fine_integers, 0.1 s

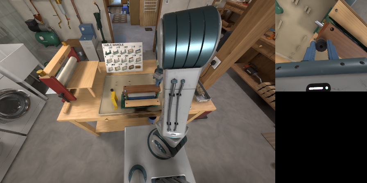R 442 -44 219, 0 0 -100, -66 75 0, 27. Base. Camera -5 145 741, 59 -4 -81, -7 -100 0
44166,-4436,21940,-11079,29339,17,2689,0,0,0

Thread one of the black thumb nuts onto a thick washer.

44360,-4439,21735,-3322,31172,53,34,6,17,0
